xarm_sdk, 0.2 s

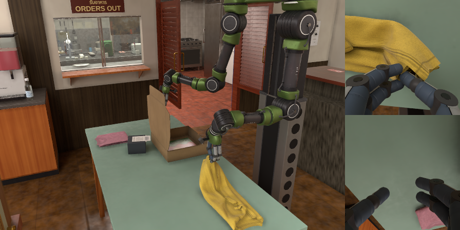R 350 -672 185, 24 0 -97, 26 96 6, 37, tips 0 -27 146, 12 27 147, -12 27 147. L 431 140 151, 2 0 -100, -1 -100 0, 0, tips 0 5 145, 12 -8 146, -12 -4 145. Base. Camera 1082 1131 805, -38 -86 -34, -91 42 -2
right.set_servo_cartesian([350.3, -671.7, 185.0, 176.4, 13.4, 164.0])
right.set_gripper_position(250)
right.move_thumb(0.0, -27.4, 145.5)
right.move_index(11.5, 26.9, 146.9)
right.move_middle(-11.5, 26.6, 146.8)
left.set_servo_cartesian([431.0, 140.0, 151.4, 179.9, -0.9, -0.5])
left.set_gripper_position(0)
left.move_thumb(0.0, 4.8, 144.9)
left.move_index(11.5, -8.2, 146.0)
left.move_middle(-11.5, -3.9, 144.9)
base.move(0.0, 0.0, 0.0)

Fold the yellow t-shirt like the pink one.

right.set_servo_cartesian([350.5, -671.7, 184.9, 176.4, 13.3, 164.0])
right.set_gripper_position(252)
right.move_thumb(0.0, -27.3, 145.5)
right.move_index(11.5, 27.2, 146.9)
right.move_middle(-11.5, 26.9, 146.9)
left.set_servo_cartesian([431.9, 151.9, 157.6, 179.9, -1.1, -0.5])
left.move_thumb(0.0, -22.5, 127.4)
left.move_index(11.5, 13.9, 134.7)
left.move_middle(-11.5, 13.8, 134.6)
base.move(-0.1, -0.1, 0.0)
